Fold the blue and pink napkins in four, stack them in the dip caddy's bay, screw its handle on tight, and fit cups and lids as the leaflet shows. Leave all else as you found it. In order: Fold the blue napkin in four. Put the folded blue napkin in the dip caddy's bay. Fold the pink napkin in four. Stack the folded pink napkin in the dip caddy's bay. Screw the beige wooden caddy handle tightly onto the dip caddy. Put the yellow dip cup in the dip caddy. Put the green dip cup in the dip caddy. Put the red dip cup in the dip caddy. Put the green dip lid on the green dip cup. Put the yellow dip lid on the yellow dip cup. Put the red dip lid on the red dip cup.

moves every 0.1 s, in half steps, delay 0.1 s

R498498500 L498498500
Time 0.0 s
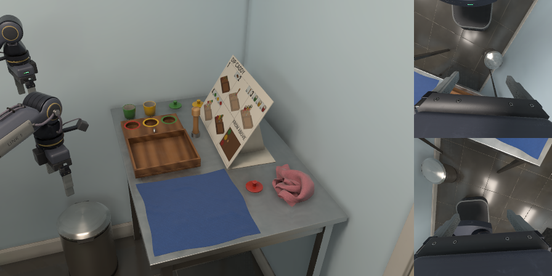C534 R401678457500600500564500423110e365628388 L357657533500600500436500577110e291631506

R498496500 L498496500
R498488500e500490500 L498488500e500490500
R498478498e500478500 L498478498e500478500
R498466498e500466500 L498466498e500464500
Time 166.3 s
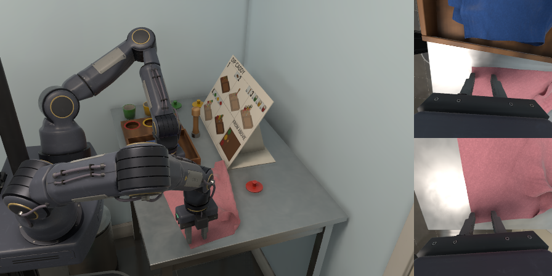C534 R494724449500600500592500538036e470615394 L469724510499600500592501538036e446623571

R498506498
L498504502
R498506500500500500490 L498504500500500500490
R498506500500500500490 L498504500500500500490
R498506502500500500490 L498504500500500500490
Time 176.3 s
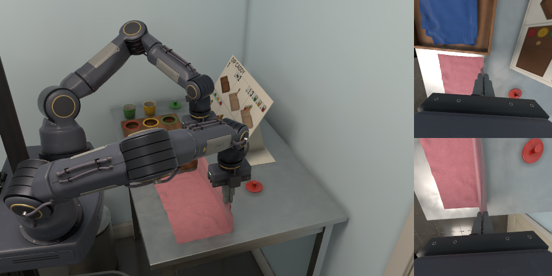C534 R514697460501600500595499531002e470611401 L493697524500600500595500531002e438617576

R410538471 L410538471e486494510
R418552472 L417552474e496508510
R425564475 L425564475e510518504
R437572479 L437574479e520526499
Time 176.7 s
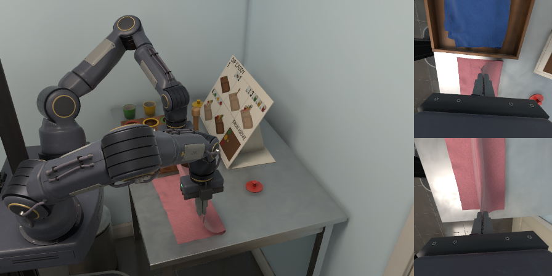C534 R496705454500600500595500531002e464606395 L475705518500600500595500531002e435615577

R448574485 L450574483498500500500e527534496
R463566490 L464566488e527536496
R477550494500500500540 L477550492500500500540e523532496
R488532496500500500540 L487532496500500500540
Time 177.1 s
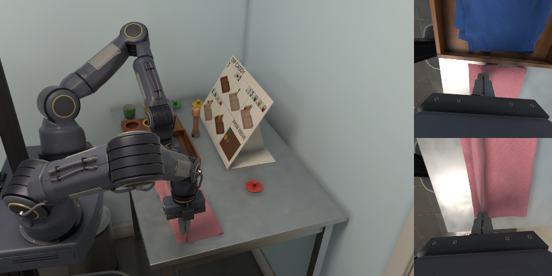C534 R485720451500600500595500531002e467610395 L464720514500600500595500532002e440621577

R492520497500500500540 L492518499500500500540
R494506499500500500540 L494506499500500500537
R492502499500500500540 L494502499
R492502497500500500530 L492500499
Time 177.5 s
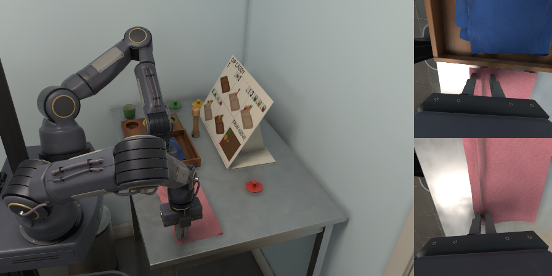C534 R483724450500600500595500531016e468612395 L463725514500600500595500532038e442624577

R492500497 L492500499
R494496497 L492496497
R492490497 L494490497
R492474499 L496474497
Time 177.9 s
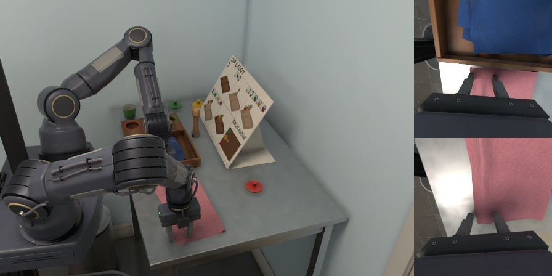C534 R482724450500600500595500531046e468612395 L461724513500600500595500531042e442623576

R494456501500504500500e480478488 L500456498500504500500
R490446511500516500500e476470496 L515446492500516500500
R480444521500532500500e476464508 L537444486500532500500
R470452535500550500500e484462526 L564452478500552500500
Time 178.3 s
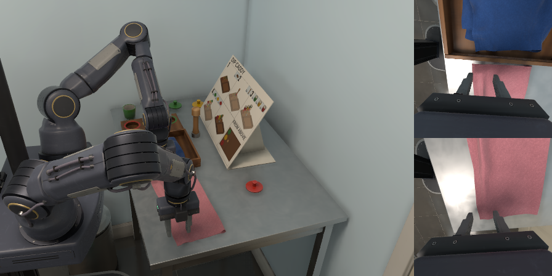C534 R481717450500600500596500527046e464607394 L462717513500600500596500527046e439619576

R464462543500566500500e488466536 L582462473500566498500
R461470548500574500500e491468543 L590470469500574498500
R461472550500576500500e492472547 L589472466500576500500
R471478552500576500500e498478550 L575478464500576500500
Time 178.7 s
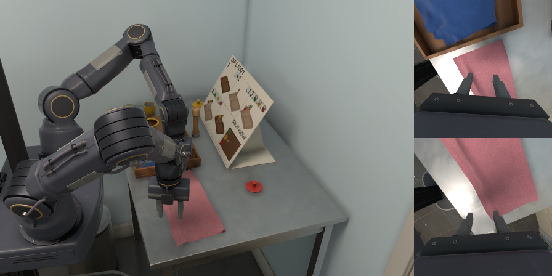C534 R474709459500600500599500484046e461599400 L478709508500600500599500484046e444621572

R483484554500578500500e501486553 L562484460500578498500
R497490556500578500500e507494554 L544490457500578498500
R505496558500576500500 L532496455500576498500
R508498558500574500500 L524498455500574498500
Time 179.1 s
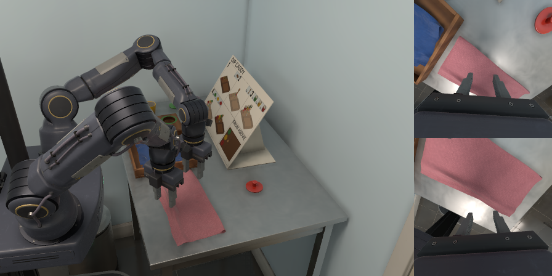C534 R471705470500600500576500435046e460596411 L492705500499600500576500435046e452627565

R509498552500568500500 L521498459500568498500e526526468
R508498540500552500500 L516498468500552500500
R504500525502534500500 L510500479498534500500
R500500512502518500500 L504498488498518498500
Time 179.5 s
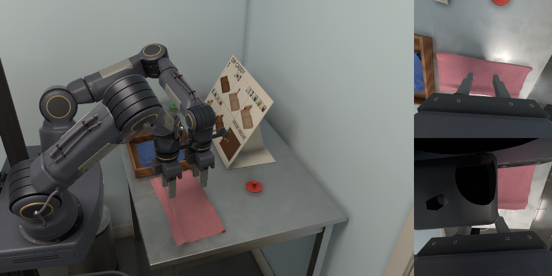C534 R473705480500600500539500408046e462596422 L496705491500600500539500408046e458632558

L501498496500506498500
hold
hold
hold
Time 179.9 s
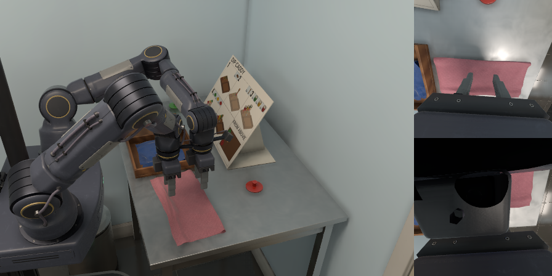C534 R473705482500600500531500405046e462596423 L497705490500600500531500405046e458632557

R504514501500498498500 L502514502500498500500
R510534504498496498500 L507534505500496500500
R515558507498494500500 L511560508500494500500
R517574507500494500500e540550529 L512574510500494500500
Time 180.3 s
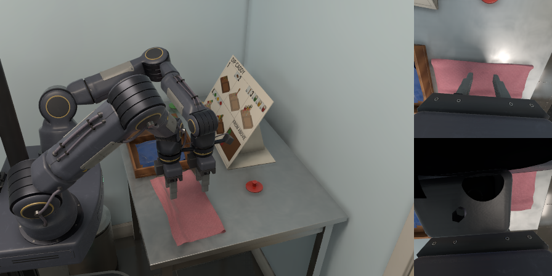C534 R474710483500600500533500406046e463597425 L498710491500600500533500406046e459634556

R512572504e534548526 L507570507
R504558501500498498500e525538522 L504558503
R500536500 L498538500
R498522500 L498522500
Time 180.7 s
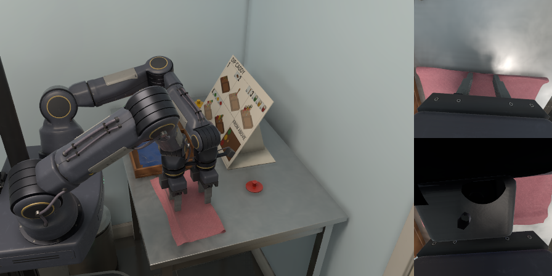C534 R477723483501600500535500406046e470606431 L500724492500600500535500406046e461641556

R498510500500500500500
L500504500
hold
L498504500
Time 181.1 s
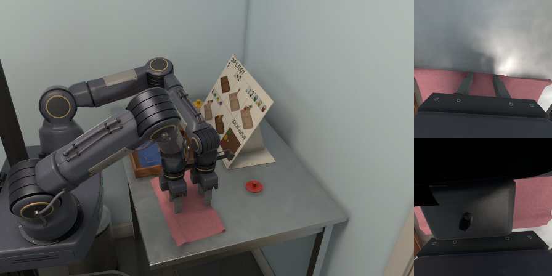C534 R477725484501600500535500406046e471608432 L500725492500600500535500406046e461642556

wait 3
R498506500500500500490 L498504502500500500490
R498506500500500500490 L496504499500500500490
R500504500498500500490 L496504499500500500490
R498506500498500500490
R496506497500500500490 L498504502500500500490
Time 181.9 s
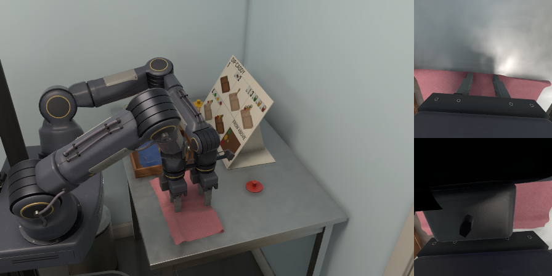C534 R477725484501600500535500406036e471608432 L500725492500600500535500406039e461642556

R496506497500500500490 L498504502500500500490
R498506498498500500490 L496504499500500500490
R496506497498500500490 L498504500500500500490
R496506497500500500490 L498504500500500500490
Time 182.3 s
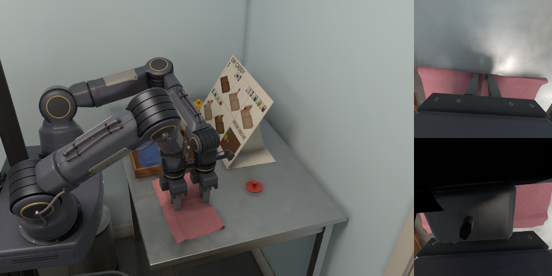C534 R477725484501600500535500406026e471608432 L500725492500600500535500406020e461642556

R496506497500500500490 L500504500500500500492
R496506497500500500490 L498504500500500500495
hold
R496506497498500500492 L498504502
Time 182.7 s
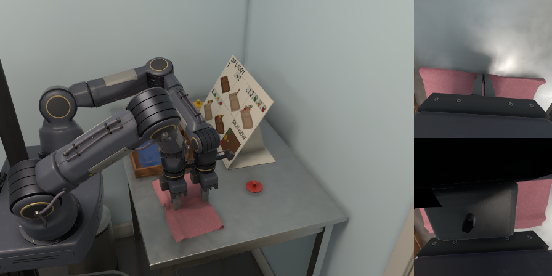C534 R477725484501600500535500407017e471608432 L500725492500600500535500406003e461642556

R496506497498500502492
R496506497500500502492
hold
hold
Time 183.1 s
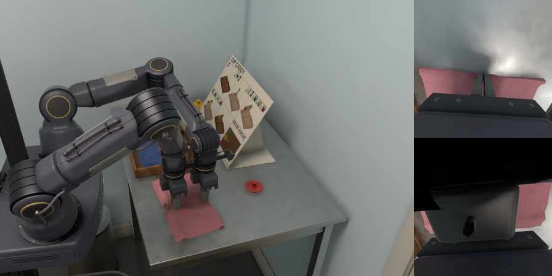C534 R477725484500600500535500407016e471608432 L500725492500600500535500406003e461642556

R497506495498500500495
hold
hold
hold
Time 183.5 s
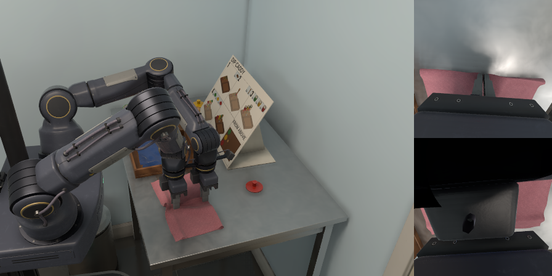C534 R477725484501600500536500407004e471608432 L500725492500600500535500406003e461642556

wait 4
R496504497 L498502502
R496502497 L498500502
R496492497 L498490502e499506504
R496480497 L498478500e497494504
R498458500 L496458499e495480503
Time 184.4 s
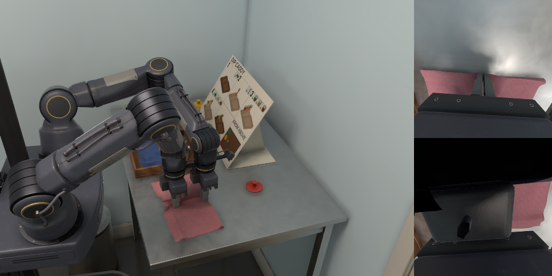C534 R477724484501600500535500406002e471607432 L500724492500600500535500406003e461643556

R498442500 L494440497
R500436502 L496436499
R500438500 L496438499
R500450500 L496450499
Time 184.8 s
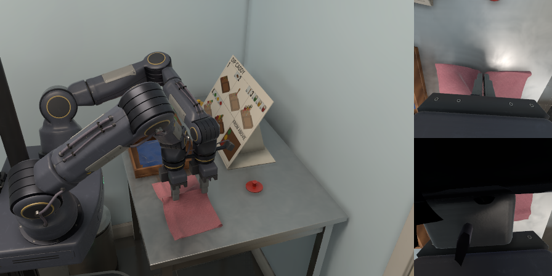C534 R477714484501600500536499407002e467602428 L500714492500600500535500406003e459637557

R498466500 L496466497
L498482498
R498494500
hold
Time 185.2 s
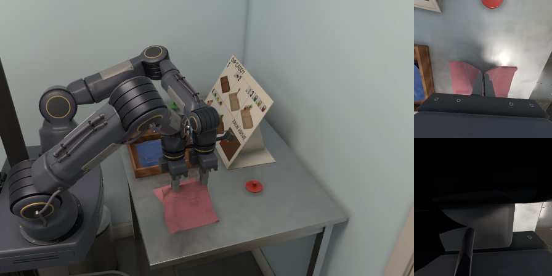C534 R477706484501600500536499407002e464598425 L499706492500600500535500406003e458632557

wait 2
R498502500 L498502500
R498516500 L500516500
R498532500 L500532502e506526503
R496552497500502500500 L500552502
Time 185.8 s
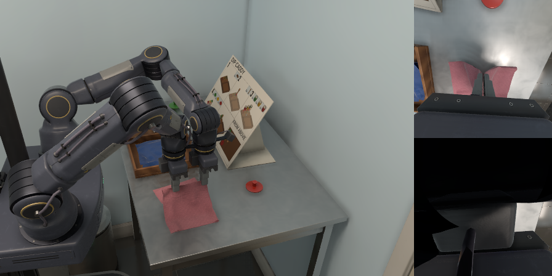C534 R477707484501600500535500407002e464598425 L499708492500600500535500406003e458633557

R496560499502502500500 L500562502
R494560499e525536518 L502560500
R496550499500500500540 L502550500500500500540
R496536497500500500540 L500536500500500500540
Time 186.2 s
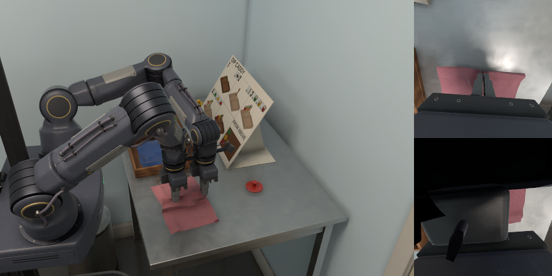C534 R477719484500600500535500406002e469604429 L500719492500600500535500406003e460640556

R496522499500500500540 L498522502500500500540
R496512497500500500540 L500510502500500498540
R498504500500500500540 L500502500500500498540
R498502498500500500540 L498500498500500500528
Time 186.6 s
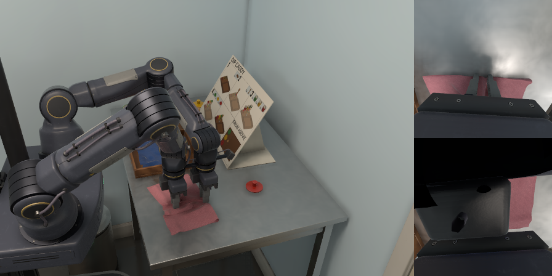C534 R477724484500600500535500406014e470607432 L500725492500600500535500406026e461642556

hold
hold
hold
hold
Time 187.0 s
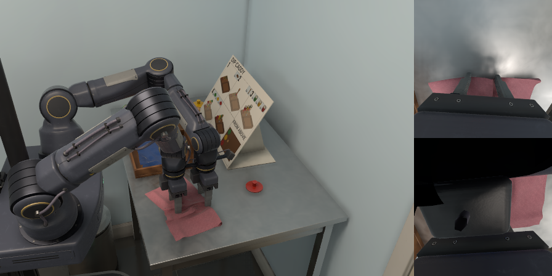C534 R477724484500600500535500406054e470607432 L500725492500600500535500406054e461642556

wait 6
R498490498 L498490500
R499480496502500500476 L498478502500500498495
R503470482 L494470511500498498500e491488515
R509466461 L486468522500494500496
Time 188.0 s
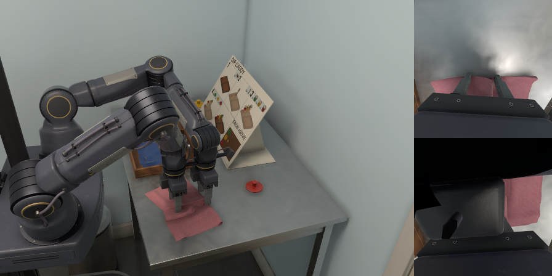C534 R477722483500600500535500406054e470606431 L500722493500600500535500406054e461641556

R519472434 L480476537500492500500
R524482415 L474482546502490500500
R529490412 L468490547502488500500
R527494421e491496436 L461492538500488500500
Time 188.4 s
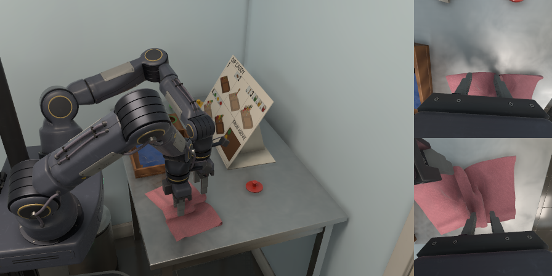C534 R481717469500600501535501406030e467602419 L496718501500600500541500409050e456637563

R524500451e499506459 L447498515500486500500e479492529
R522504477 L434502493500486500500
R521506493 L426506481500484502500
R518508499 L427508478500484500500
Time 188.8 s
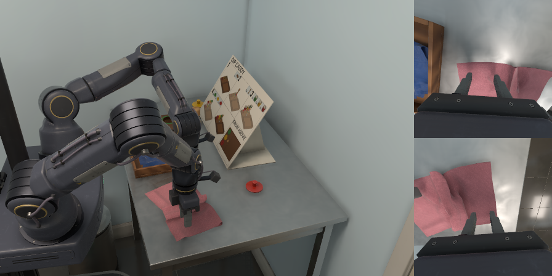C534 R487717460500600501535501406030e466602410 L484718503501600500550500413050e452634569

R514514502 L435512477500486500500e503500496
R512518504 L445516479500488500500
R507520505 L465520482
R501522504 L476524486500496500500
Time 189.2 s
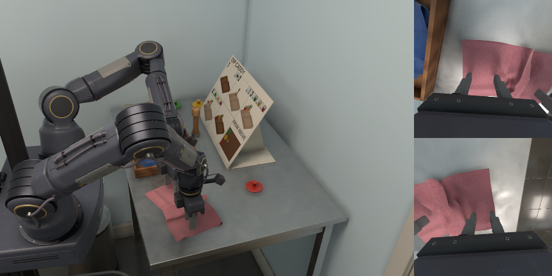C534 R490720461500600501535501406030e468604411 L472720498501600500558500419050e452633568

R500520502 L489520492
R498516502 L494516497
R498508502 L498510500
R498504500 L500506502
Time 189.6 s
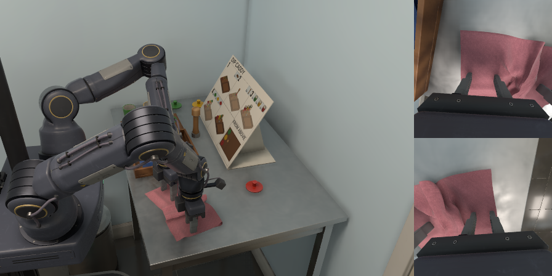C534 R490724461500600500535501406030e470607412 L470725497501600500559500419050e454635567

R499502496 L501504508500504500500
R501502494 L502504514500508500500
R502502490 L504504523500512500500
R502502488 L504504527500516500500
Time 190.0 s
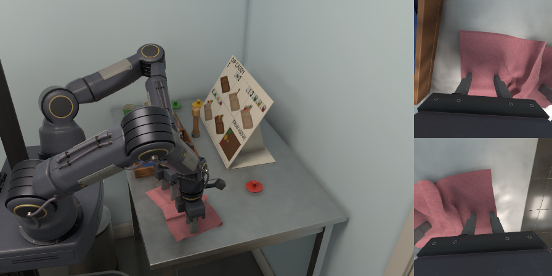C534 R491724461500600501535500406030e470607412 L471725498500600500556500417050e453635567

R502502488 L503502529500518500500
R502502488 L503502529500518500500e484504526
R502502486500500500500 L505502529500516500500e484506526
R502502486 L505502529500516500500
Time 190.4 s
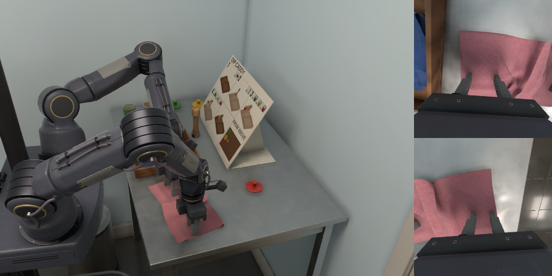C534 R491724459500600500535500406030e470607411 L472725504500600500546500411050e450635571

R500502488 L504502527500516500500
R500502490 L502502523500514498500
R499498492 L501498516500510498500
R499492494 L502492511
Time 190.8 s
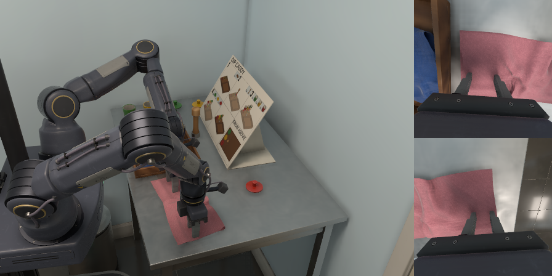C534 R492724457500600500535500406030e469607410 L473725509500600500536500407050e447634575

R498480498 L501480504500502500500
R496468499500500500526 L502466500500500500506
R489462502 L512460500
R483462505 L528462501
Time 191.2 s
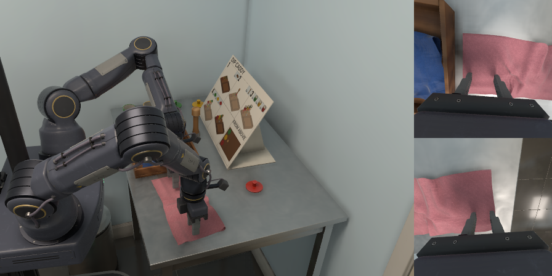C534 R492720456500600500535500406030e468605408 L473720509500600500535500406050e446632576

R478464510 L550464504e505498495
R469466515e484480497 L566466505e512506490
R466466521 L573468500
R465470527 L568470491
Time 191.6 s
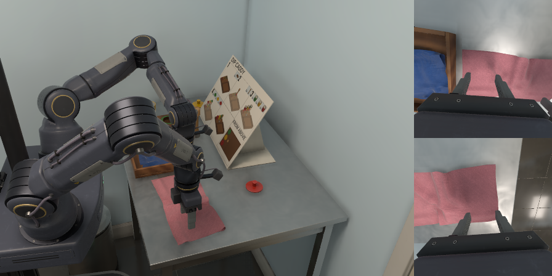C534 R487713459500600500535500406056e464600408 L485713510500600500535500406056e446630575

R468474547 L554474469
R466482567 L542480446
R470486580 L532486432e540512442
R470488584 L528488428e539514440
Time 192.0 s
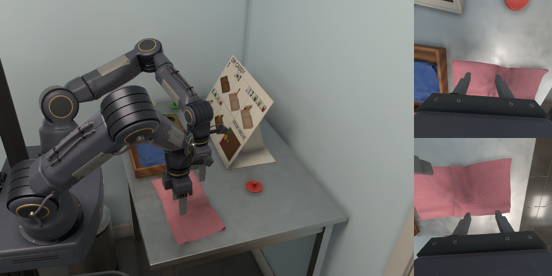C534 R480708469500600500535500406056e462597413 L496708503500600500535500406056e452630567

R477488567 L520490441
R480492547 L513492458
R490494525 L506494477
R494498509
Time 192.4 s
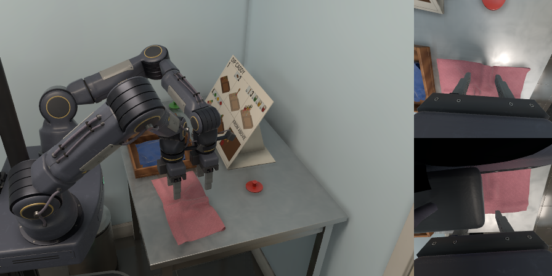C534 R476706482500600500535500406056e463597423 L500707492500600500535500406056e458632557

hold
L498500500
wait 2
R500514500500500500510 L500514502500500500504
R502532500 L500532502
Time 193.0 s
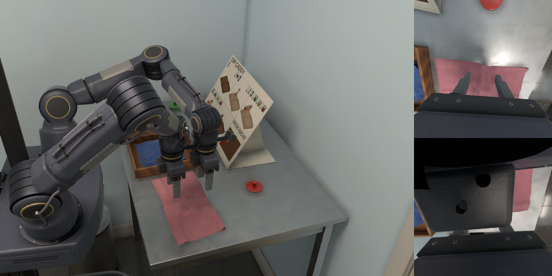C534 R476706482500600500535500406056e463597424 L500707491500600500535500406056e459632556

R506554503500498500500 L499554504
R507566505e534542528 L499566504e510542502
R507568505e532544528 L499566504
R504556503500500498500e524536524 L500556502
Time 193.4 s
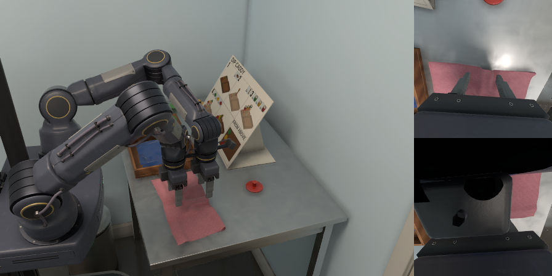C534 R477716483500600500536500407066e468603428 L501716492500600500535500406060e460637556

R500538500 L498538500
R498520500 L498520500
R498508500 L500508500
R498506500
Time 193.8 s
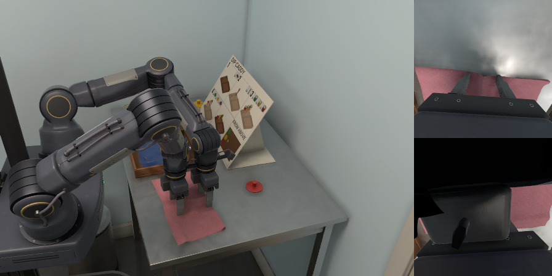C534 R478725484500600500536500407066e471608431 L501725492500600500535500406060e461642555

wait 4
L498506502500500500500
R498506500500500500490 L498506500500500500490
R500506500500500500490
R500506500500500500490
hold
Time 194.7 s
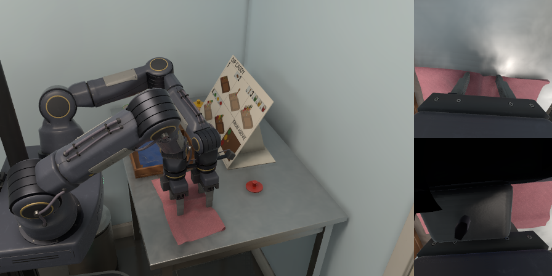C534 R478725484500600500536500407066e471608432 L501725492500600500535500406060e461642555

R498506500500500500490
R498506498
hold
hold
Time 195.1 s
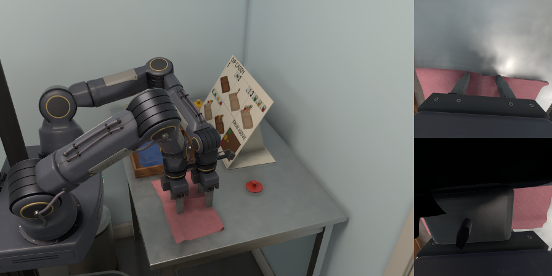C534 R478725484500600500536500407054e471608432 L501725492500600500535500406060e461642555

L496506501500500500497
L496506501500500500490
R498506498500500500490
L498506500
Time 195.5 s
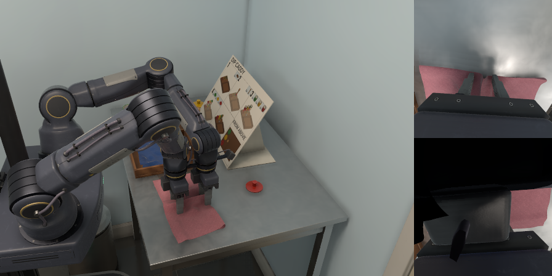C534 R478725484500600500536500407054e471608431 L501725492500600500535500406040e461642555

R496506497
hold
hold
hold
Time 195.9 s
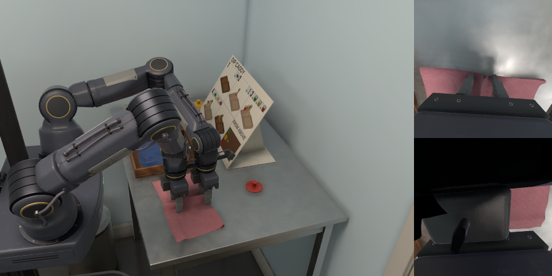C534 R478725484501600500536500407044e471608431 L501725492500600500535500406040e461642555

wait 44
R496506497500500500490 L498506500500500500490
R498506498
hold
hold
R498506500500500502497 L498506500500500500497
hold
